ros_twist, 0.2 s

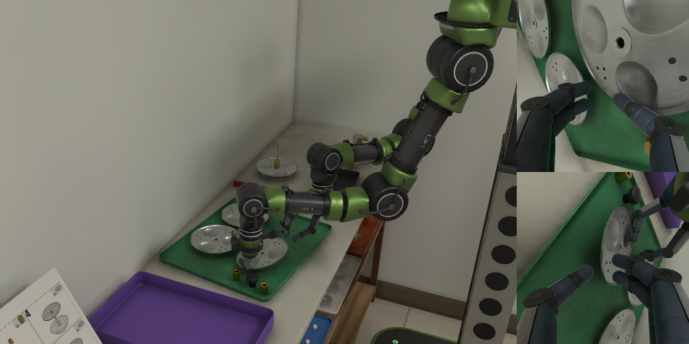R 444 304 75, 42 54 -73, 58 46 67, 22, tips 0 -20 146, 12 19 147, -12 19 146. L 557 407 39, 43 -48 -77, -51 58 -64, 26, tips 0 21 145, 12 -23 147, -12 -22 147. Base. Camera 6 1626 964, 34 -83 -45, -92 -39 2

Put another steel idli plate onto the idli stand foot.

right_twist: {linear: {x: 0.014, y: 0.012, z: -0.022}, angular: {x: 0.16, y: -0.05, z: 0.00}}
right_gripper: {position: 0.022}
right_thumb: {thumb_x: 0.000, thumb_y: 0.000, thumb_z: 0.000}
right_index: {index_x: 0.000, index_y: 0.000, index_z: 0.000}
right_middle: {middle_x: 0.000, middle_y: 0.000, middle_z: 0.000}
left_twist: {linear: {x: 0.000, y: 0.000, z: 0.000}, angular: {x: 0.00, y: 0.00, z: 0.00}}
left_gripper: {position: 0.031}
left_thumb: {thumb_x: 0.000, thumb_y: 0.005, thumb_z: 0.000}
left_index: {index_x: 0.000, index_y: 0.000, index_z: 0.000}
left_middle: {middle_x: 0.000, middle_y: 0.000, middle_z: 0.000}
cmd_vel: {linear: {x: 0.000, y: 0.000}, angular: {z: 0.00}}
